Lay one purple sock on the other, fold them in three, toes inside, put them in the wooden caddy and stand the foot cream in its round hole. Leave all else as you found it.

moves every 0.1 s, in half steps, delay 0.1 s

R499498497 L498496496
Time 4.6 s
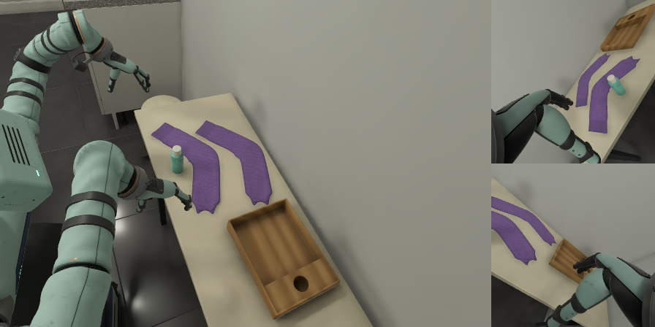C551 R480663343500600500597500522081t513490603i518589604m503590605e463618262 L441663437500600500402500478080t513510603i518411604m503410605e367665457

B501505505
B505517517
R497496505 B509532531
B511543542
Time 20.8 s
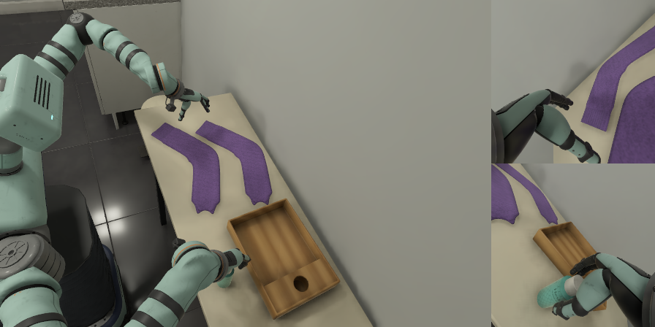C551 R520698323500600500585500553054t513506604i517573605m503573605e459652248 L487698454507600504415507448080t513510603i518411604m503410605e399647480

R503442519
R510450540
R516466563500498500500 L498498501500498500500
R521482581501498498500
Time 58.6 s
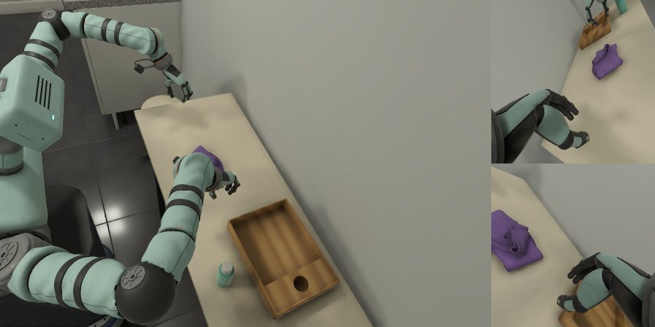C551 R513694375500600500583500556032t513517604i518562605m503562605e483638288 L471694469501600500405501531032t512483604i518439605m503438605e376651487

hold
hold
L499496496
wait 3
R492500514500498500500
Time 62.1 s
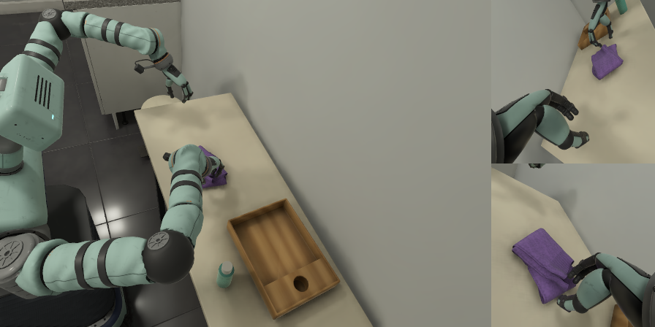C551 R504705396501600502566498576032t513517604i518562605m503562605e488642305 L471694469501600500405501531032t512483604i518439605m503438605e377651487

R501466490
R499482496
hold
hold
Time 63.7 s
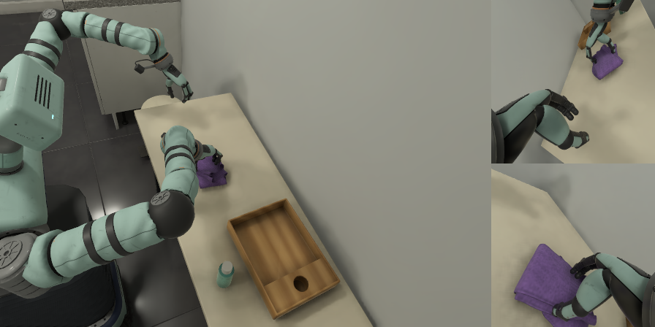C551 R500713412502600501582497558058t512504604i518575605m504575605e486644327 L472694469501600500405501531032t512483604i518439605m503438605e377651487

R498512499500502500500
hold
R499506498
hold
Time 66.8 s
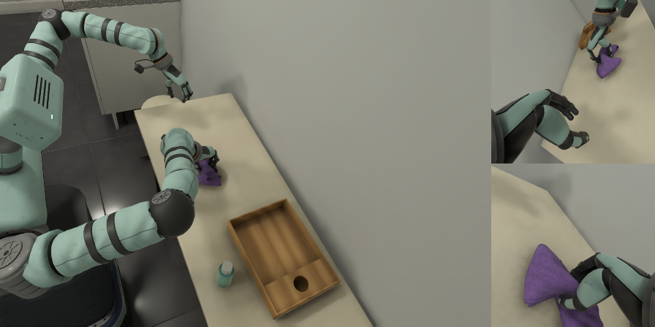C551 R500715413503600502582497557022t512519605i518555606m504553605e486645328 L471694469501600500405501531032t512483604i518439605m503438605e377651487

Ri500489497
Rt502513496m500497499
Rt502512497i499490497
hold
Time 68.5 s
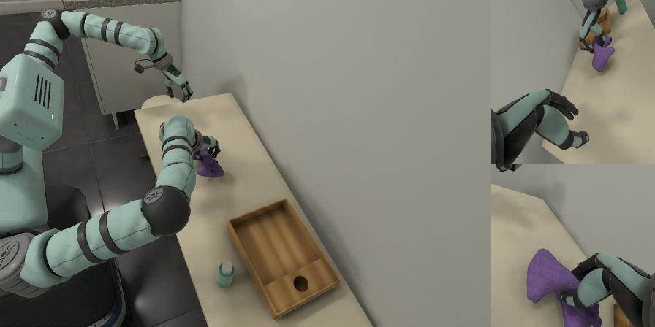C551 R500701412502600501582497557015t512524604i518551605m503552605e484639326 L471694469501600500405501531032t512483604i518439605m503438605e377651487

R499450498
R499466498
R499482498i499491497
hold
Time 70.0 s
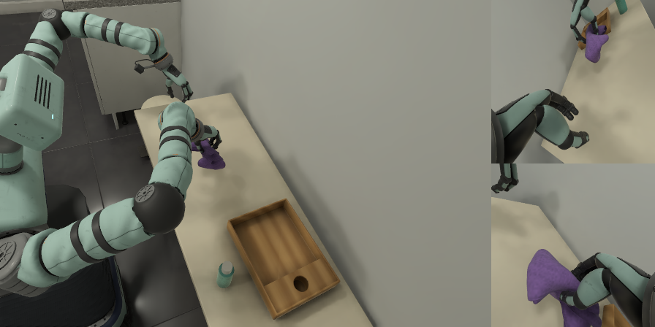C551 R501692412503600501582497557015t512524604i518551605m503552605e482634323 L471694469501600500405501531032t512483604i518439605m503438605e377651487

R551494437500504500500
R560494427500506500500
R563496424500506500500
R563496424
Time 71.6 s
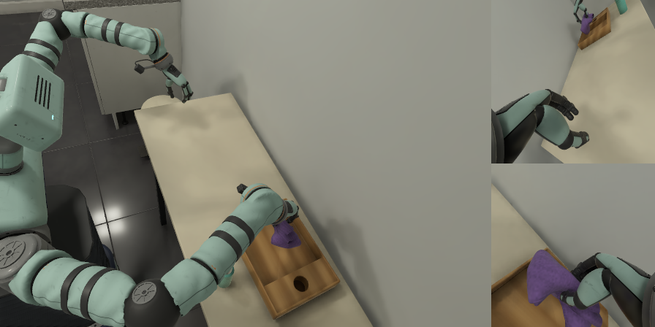C551 R555694353502600502589498546015t511524604i518551605m503552605e485646284 L472694468501600500405501531032t512483604i518439605m503438605e377651487

R504554478
R492552485
R486548492
R485538494
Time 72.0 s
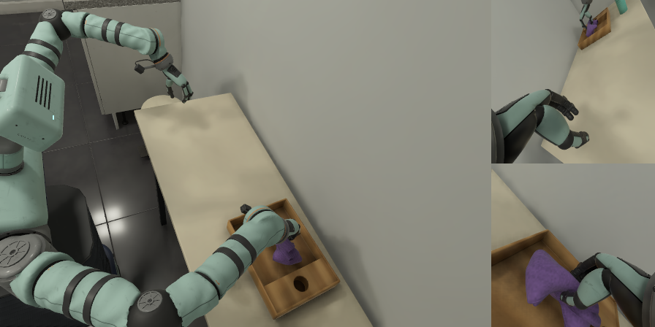C551 R557708348503600502589497545015t511524604i518550605m503552605e486652281 L472694468501600500405501531032t512483604i518439605m503438605e377651487

R489530495
R493520496
R494512498t502513496
hold
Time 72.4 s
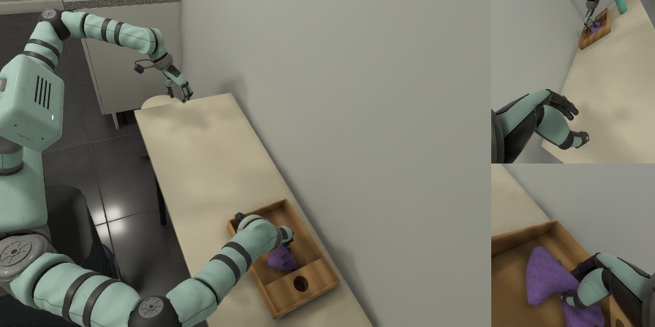C551 R555713348503600502589496545014t511524604i518550605m503552604e486653280 L471694468501600500405501531032t512483604i518439605m503438605e377651487

hold
hold
R501498498500500500500
hold
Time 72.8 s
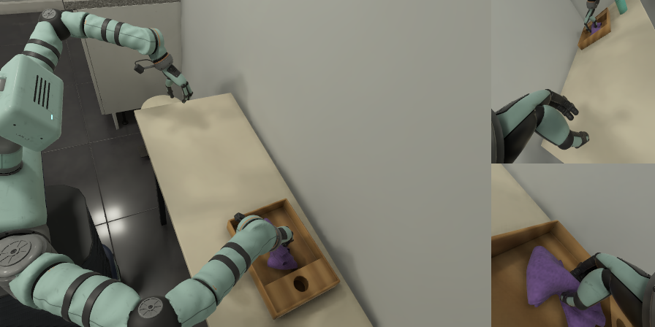C551 R555713348503600502589496545014t511524604i518550605m503552604e486653280 L471694469501600500405501531032t512483604i518439605m503438605e377651487

R498500499
hold
hold
hold
R498498499
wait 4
R498502499t503508498i500497499m501501500
R496508499499500502500t502495500i500510501m500511501
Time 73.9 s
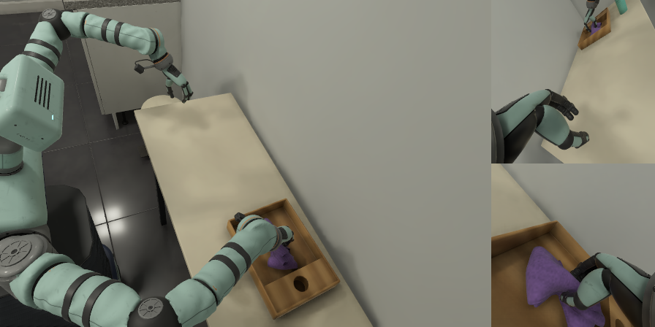C551 R555713348504600502589496545014t511524604i518550605m503552604e486653280 L472694468501600500405501531032t512483604i518439605m503438605e377651487

R496508501t502484500i500520500m500518501
Rt501482500i500521500m500519500
Rt501484500i500519499m500515500
Rt500493500i500513499
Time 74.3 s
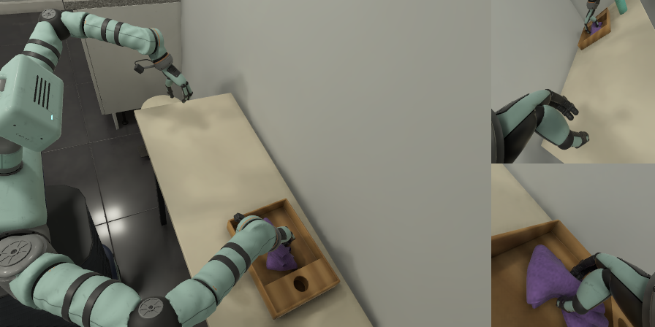C551 R555714348503600502589496545043t513511605i518566606m503568605e486654280 L471694468501600500405501531032t512483604i518439605m503438605e377651487

Rt500499500i500506499m500502500
Ri500498500m500498500
R496490499t500502500i500498501m501500500
R498486499t500507500i500494501m500499500
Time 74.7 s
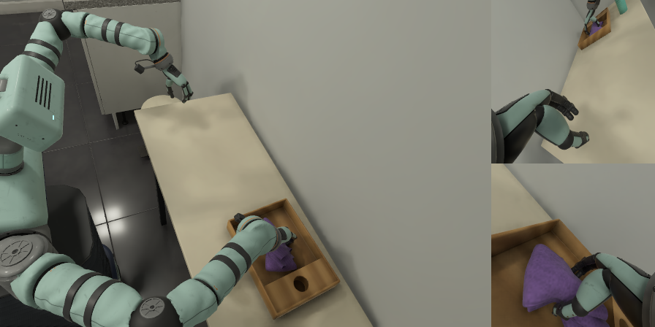C551 R555714348503600502589497545058t513505604i518577605m503575605e486653280 L472694468501600500405501531032t512483604i518439605m503438605e377651487

R498474499t501511500i500493501m500497500
R498460499t501512499i500492500m500496500
R493456496498500501500t500507500m500496500
R485458494497500503500i500496500m500496500
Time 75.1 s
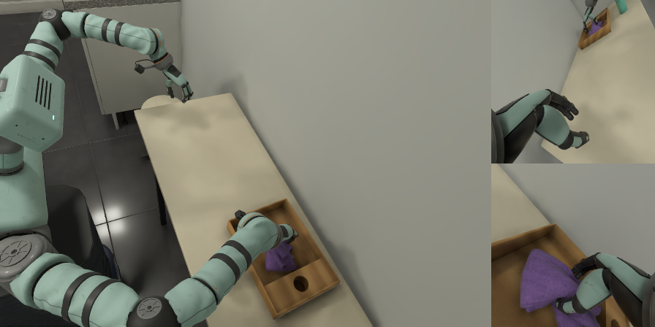C551 R555709348503600502589497545043t513515604i518569606m504572605e485652280 L472694468501600500405501531032t512483604i518439605m503438605e377651487

R474476489496500505500t499493500i500501500
R467498484496500507500t500488500i500506500m500503500
R473520486
R484534491499500504500t500494500
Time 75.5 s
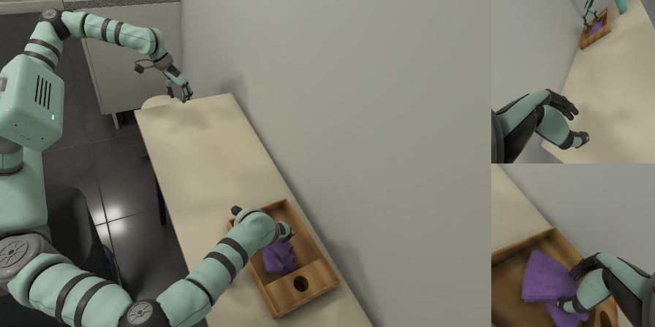C551 R550705345499600499589501545044t513512604i518569606m504569605e483649277 L472694469501600500405501531032t512483604i518439605m503438605e377651487

R492536498
R498530499
R498518499
R496508499m500501500
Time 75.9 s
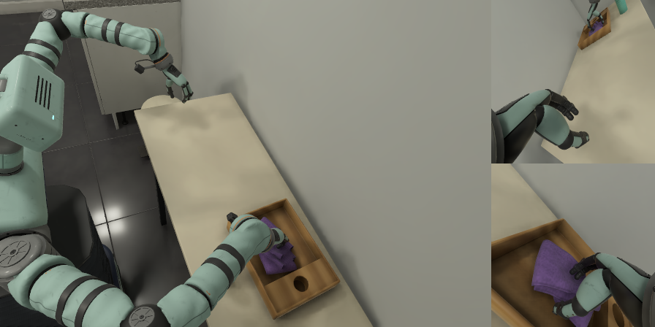C551 R548712344497600499589503545054t513506604i518572606m504572605e484651276 L472694468501600500405501531032t512483604i518439605m503438605e377651487

Ri500501500
hold
Rm500501501
Ri500501500
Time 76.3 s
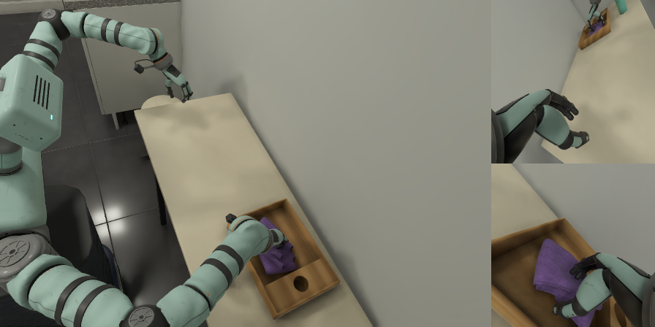C551 R548713344498600499589502545054t513506604i518572605m503572605e484652276 L471694469501600500405501531032t512483604i518439605m503438605e377651487

Rt500499500i500502500m500503501
R499502498t500493500i500509499m500509500
R499498498i500510499m501511500
R500488500i500510499m501511500
R498474499i500507500m501508500
R497454497
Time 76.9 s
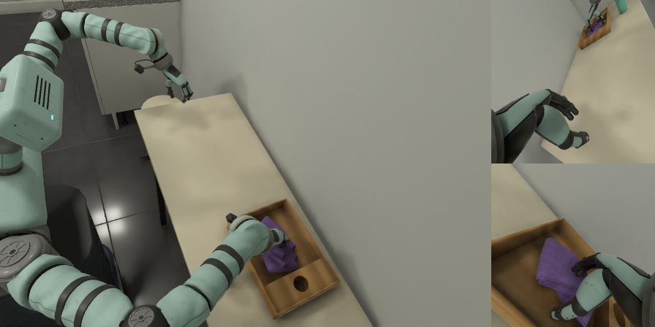C551 R548712344498600499589502545069t513500604i518581605m504581605e483651276 L472694469501600500405501531032t512483604i518439605m503438605e377651487

R493436496i500498500m500499500
R488422492i500495500m499496500
R482416484m499495500
R474420476
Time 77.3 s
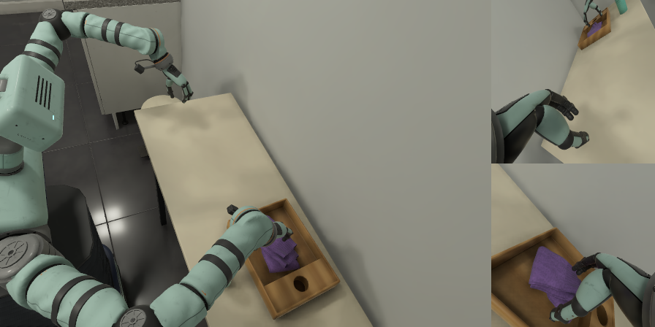C551 R547699343498600499589503545071t513499604i518582605m504583605e481647274 L472694468501600500405501531032t512483604i518439605m503438605e377651487

R465428469e472476475
R451446461501500498500
R439466452
R435484444
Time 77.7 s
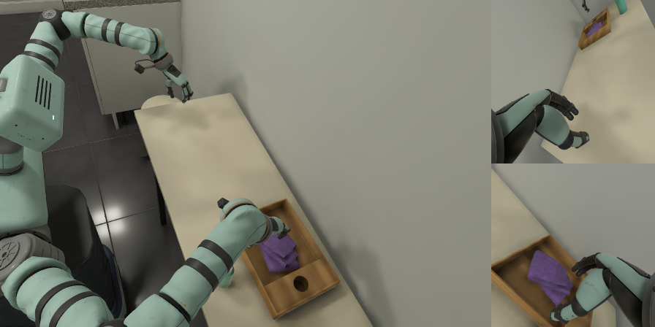C551 R540684337499600499589501545069t513499604i518580605m503580605e474643266 L472694469501600500405501531032t512483604i518439605m503438605e377651487

R433494442500500500500
R438504447
R448510456
R463510469
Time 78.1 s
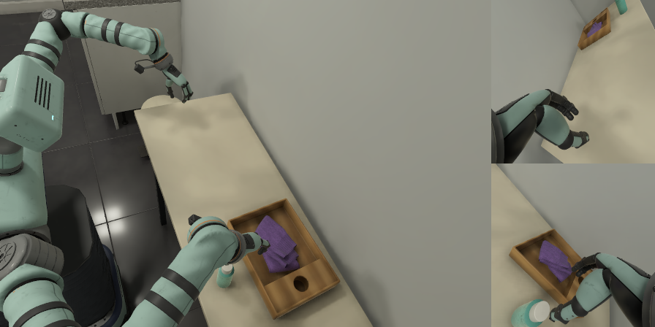C551 R526683324500600500589500545069t513499604i518580605m503580605e463648253 L472694468501600500405501531032t512483604i518439605m503438605e377651487

R478508481
R488506492
hold
hold
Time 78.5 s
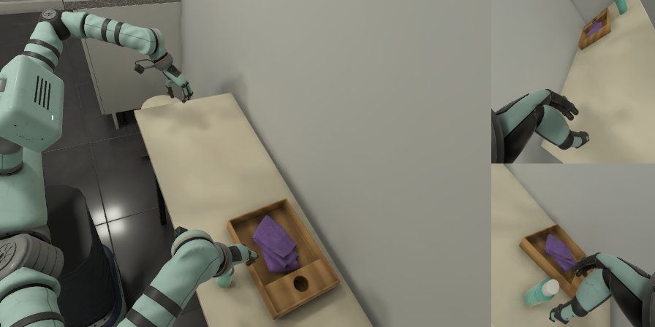C551 R521685320500600500589501545069t513499604i518580605m503580605e458651248 L472694468501600500405501531032t512483604i518439605m503438605e377651487

hold
R496504501t500505500i500493500m500495500
R493514504
R492526508t500505500i500493500m500495500
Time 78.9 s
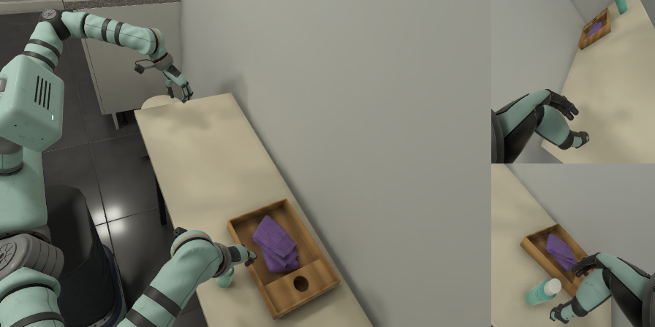C551 R520687320499600499589501545064t513501604i518577605m503578605e458651248 L472694468501600500405501531032t512483604i518439605m503438605e377651487

R489538509t500505500i500493500m500495500
R490544507t500505500i500493500m500495500
R493542504t500505500i500494500m500495500
R496534501t500505500i500495500m500495500
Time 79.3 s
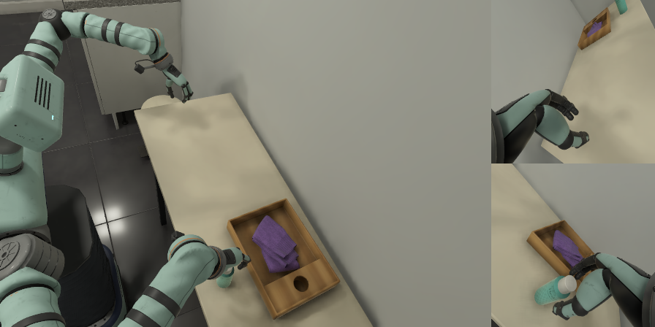C551 R519696322499600499589501545051t513507604i518568605m503572605e458652248 L472694468501600500405501531032t512483604i518439605m503438605e377651487

R498526499t500505500i500495500m500495500
R498514499t500505500i500501500m500495500
R498504499t500504500m500495500
Rt500504500m500495500
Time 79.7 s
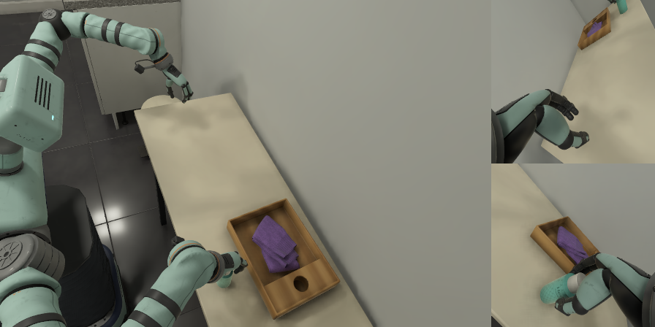C551 R519701322499600499589501545041t513512604i518565605m503566605e458652248 L472694468501600500405501531032t512483604i518439605m503438605e377651487

Rt500504500m500495500
Rt500504500m500495500
Rt500504500m500498500
Ri500498500
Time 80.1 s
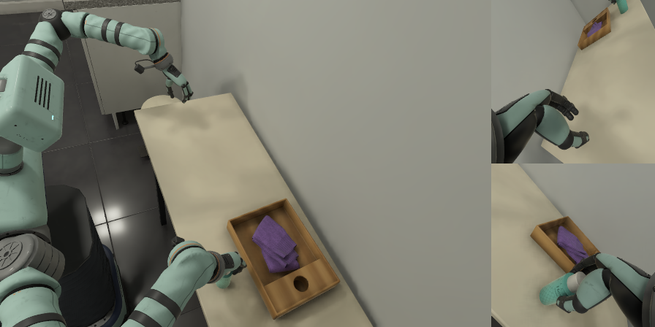C551 R519701322499600499589501545036t513516605i518567605m503561605e458652248 L472694468501600500405501531032t512483604i518439605m503438605e377651487

Rt501511498i500492500m500496499
Rt501518496i500488499m500493498
Rt501519495i500489498m500492497
Rt501517496m501491497
Rt500513497i499492499m501492498
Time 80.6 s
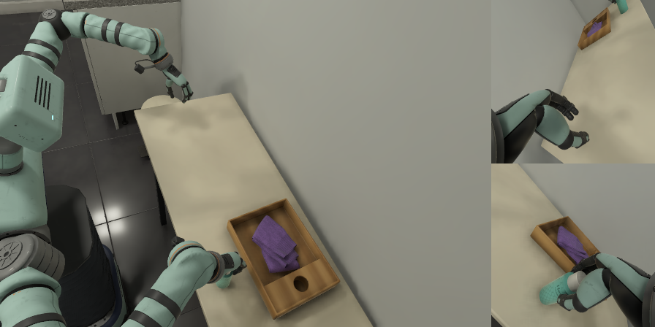C551 R519701322499600499589501545031t513519604i518563605m503561605e458652248 L472694468501600500405501531032t512483604i518439605m503438605e377651487

hold
hold
hold
R498488499
R498476499
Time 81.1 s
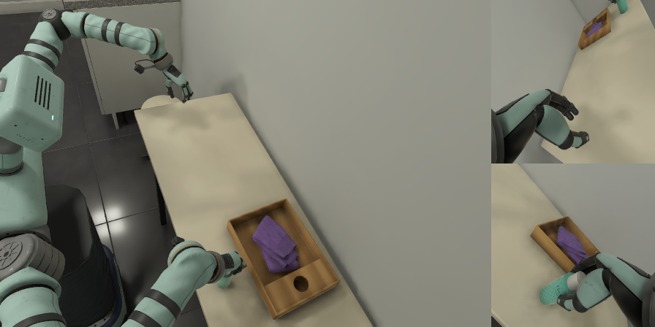C551 R519701322499600499589501545031t513518604i518563605m503561605e458652248 L472694468501600500405501531032t512483604i518439605m503438605e377651487

R500458500
R502444499
R511436499t501515497
R523434498500504500500t501518496i500491498m500492498
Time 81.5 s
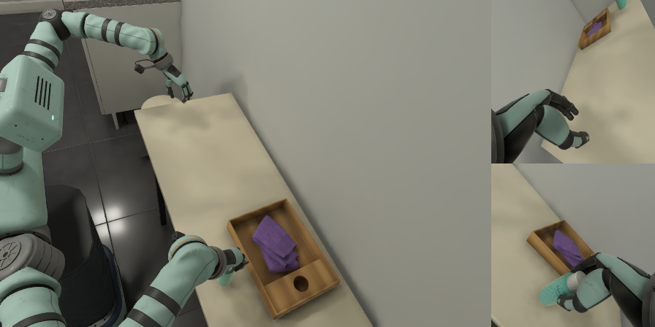C551 R519693322499600499589501545031t513518604i518563605m503561605e458652248 L472694468501600500405501531032t512483604i518439605m503438605e377651487

R545448496501510498500t501520495i500489498m500491498
R564466493501516498500t501520494m500491497e531476531
R581482492501522498500
R593490489499524498500
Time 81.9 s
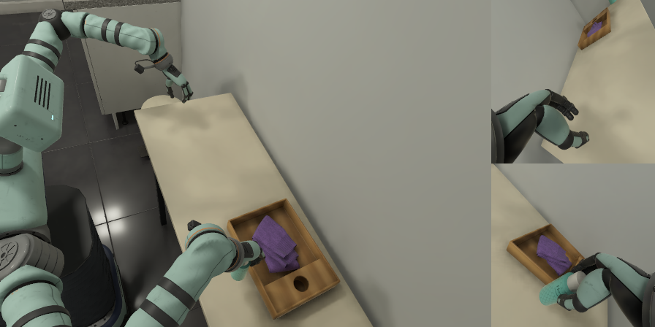C551 R529683321499600500592501539031t513518604i518563605m503561606e463648253 L472694468501600500405501531032t512483604i518439605m503438605e377651487

R595498487499526498500
R594498489501526498500
R592498491501526496500
R586502491499524496500
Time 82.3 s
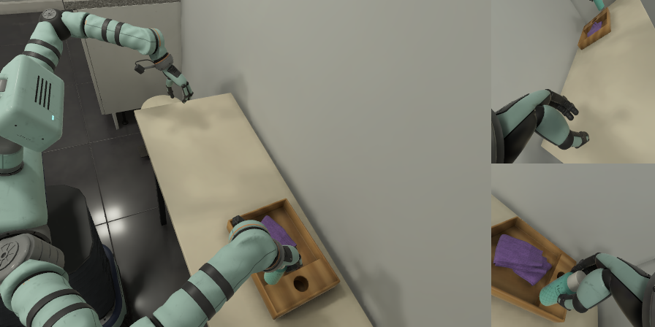C551 R550682320498600500598501521031t513519604i518563605m503561605e473644264 L472694468501600500405501531032t512483604i518439605m503438605e377651487

R573508491499518498500
R556510493499510498500
R535510493499506496500
R518508495
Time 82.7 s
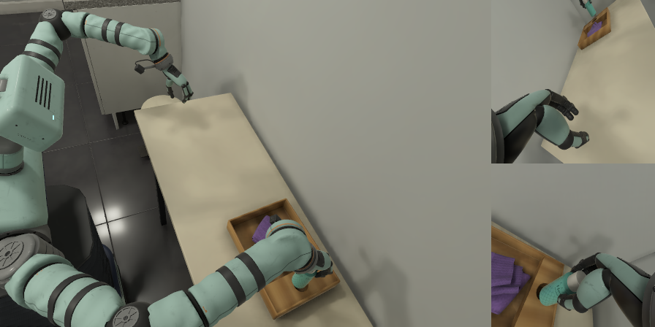C551 R567684319499600500600501508031t513519604i518563605m503561605e481645276 L472694468501600500405501531032t512483604i518439605m503438605e377651487

hold
hold
R498496499
hold
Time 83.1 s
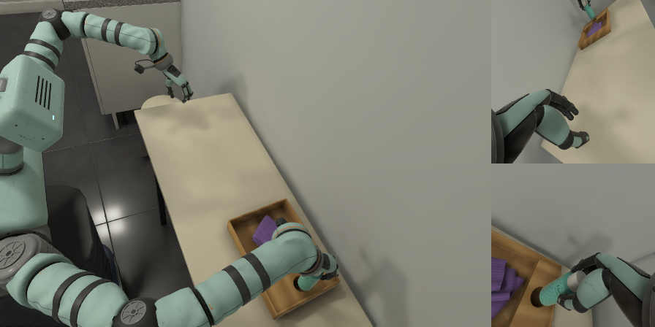C551 R570685318500600500600500507031t513519604i518563605m503561605e482646277 L472694468501600500405501531032t512483604i518439605m503438605e377651487

R498498499
R498500501
R495504503
R494510507
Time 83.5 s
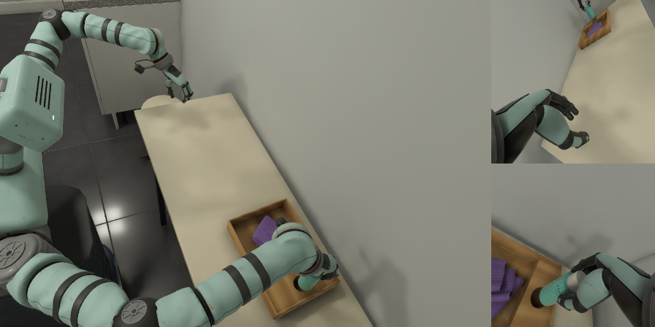C551 R570686318500600500600500507031t513519604i518563605m503561605e482646278 L472694468501600500405501531032t512483604i518439605m503438605e377651487

R494514507
R495516505
R498518501t500519495i499488497m501490497
R498518499
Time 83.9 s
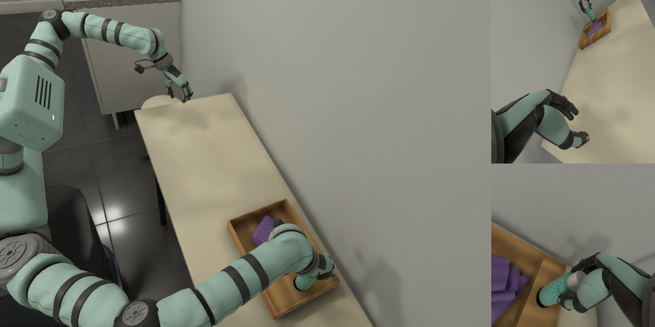C551 R569690320500600500600500507031t513519604i518563605m503561605e482647277 L472694468501600500405501531032t512483604i518439605m503438605e377651487

R496518499
R496522499
R498526499
R498522501
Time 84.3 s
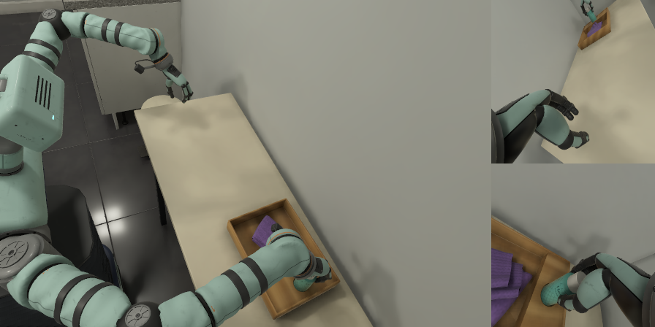C551 R569696320500600500600500507031t512518604i518562605m503560605e483649276 L472694468501600500405501531032t512483604i518439605m503438605e377651487

R498516501
R496510499
R496504499
hold
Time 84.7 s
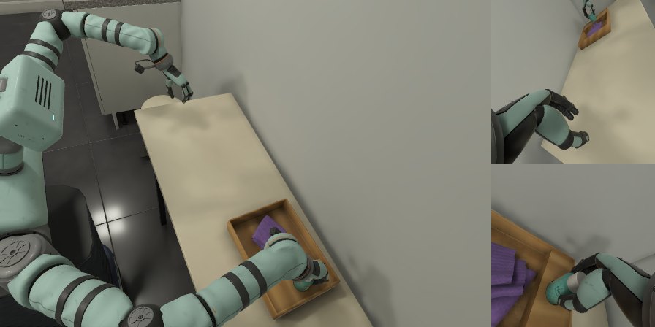C551 R569700320500600500600500507031t512518604i518562605m503560605e483651276 L472694468501600500405501531032t512483604i518439605m503438605e377651487

R498498499
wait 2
Rt501515497i499492499m501493498
Rt500505499i500497499m500498499
Rt500499500i500501500m500501500
Rt500499500i500501500m500501500
Rt500499500i500502500m500502500
Rt500498500i500502500m500502500
Rt500494500i500506500m500506500
Rt500489500i500511501m500511500
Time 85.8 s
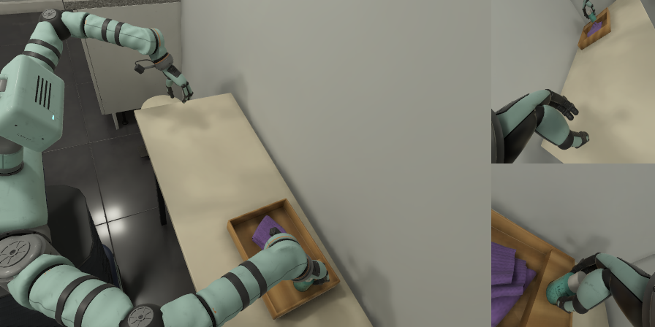C551 R569700320500600500600500507037t512515604i518565605m503564606e483651276 L472694468501600500405501531032t512483604i518439605m503438605e377651487

Rt501490500i500510500m500510500
Ri500504500
hold
Rt500499500
hold
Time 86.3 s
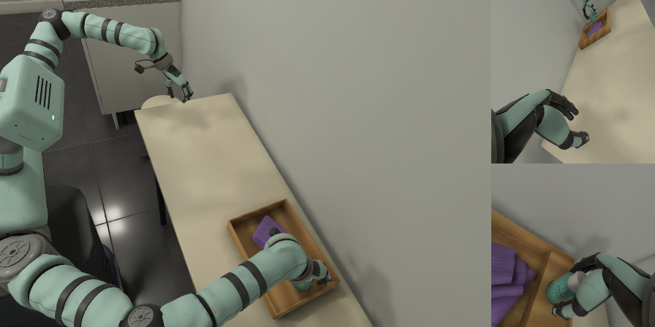C551 R569700320500600500600500507058t513504605i518575605m503574606e483651276 L472694468501600500405501531032t512483604i518439605m503438605e377651487

R498486499
R496474499
R496456501e499482512
R491440502
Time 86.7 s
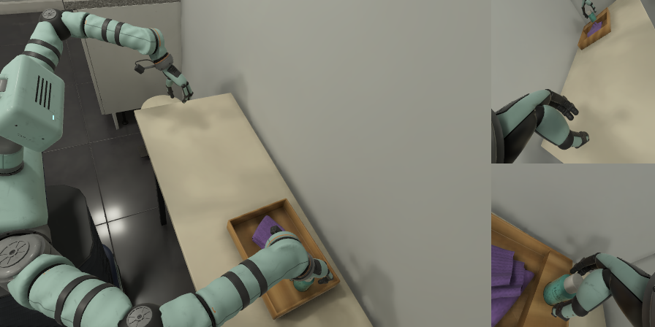C551 R569696320500600500600500507058t513504605i518574605m503574606e483650276 L472694468501600500405501531032t512483604i518439605m503438605e377651487

R474436505
R454438510
R431444516
R414450519
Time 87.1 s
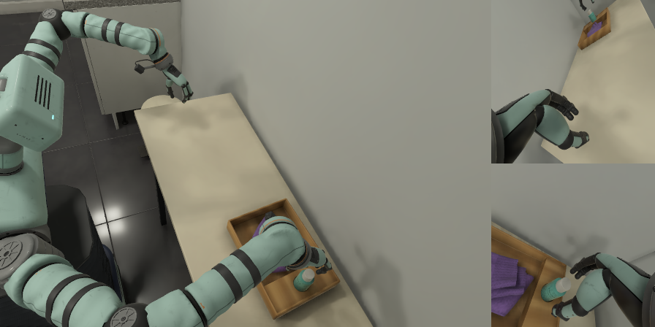C551 R562683321501600500600499507058t513504605i518574605m503574606e480644274 L472694468501600500405501531032t512483604i518439605m503438605e377651487

R409452520
R414458519
R434468515
R458480509
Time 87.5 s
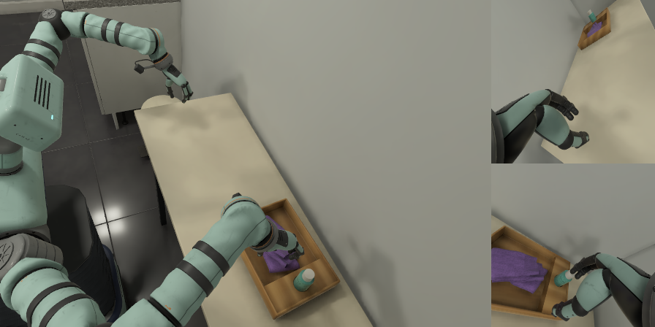C551 R544674325502600500600498507058t513504605i518574605m503574606e472640266 L471694468501600500405501531032t512483604i518439605m503438605e377651487

R478490504
hold
hold
R498496499
